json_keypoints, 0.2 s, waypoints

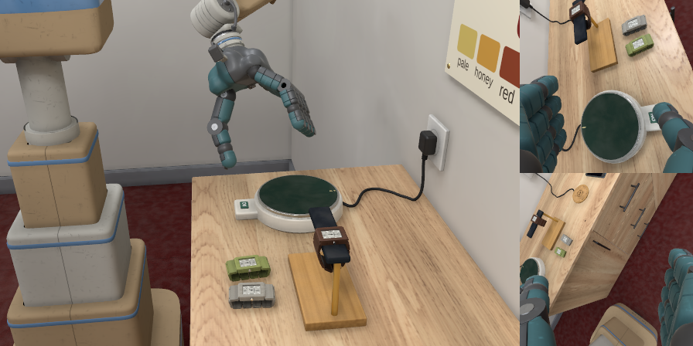R 643 20 302, 22 58 -79, 47 -77 -43, 156, tips 0 -96 181, 43 93 184, 14 93 184, -14 93 184, -43 93 184. L 375 486 162, 63 29 -73, -12 -88 -45, 127, tips 0 79 181, 43 -74 184, 14 -74 184, -14 -74 184, -43 -74 184. Camera 1292 388 568, -88 8 -46, 10 99 -2
{"right": {"points": [616.4, -48.9, 396.7, 601.6, 88.1, 340.2, 684.2, -47.8, 264.1], "thumb": [0.0, -95.8, 180.6], "index": [42.7, 92.8, 183.7], "middle": [14.2, 92.8, 183.7], "ring": [-14.2, 92.8, 183.7], "little": [-42.7, 92.8, 183.7]}, "left": {"points": [299.8, 451.2, 249.0, 365.9, 420.5, 128.5, 383.8, 550.6, 195.2], "thumb": [0.0, 79.2, 180.9], "index": [42.7, -73.8, 183.8], "middle": [14.2, -73.8, 183.8], "ring": [-14.2, -73.8, 183.8], "little": [-42.7, -73.8, 183.8]}}

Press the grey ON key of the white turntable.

{"right": {"points": [616.5, -50.0, 396.2, 601.9, 87.1, 339.9, 684.5, -48.8, 263.7]}, "left": {"points": [294.6, 449.9, 213.5, 365.1, 435.8, 97.7, 388.4, 539.3, 171.4], "thumb": [0.0, 69.2, 180.9], "index": [42.7, -62.8, 183.8], "middle": [14.2, -62.8, 183.8], "ring": [-14.2, -62.8, 183.8], "little": [-42.7, -62.8, 183.8]}}
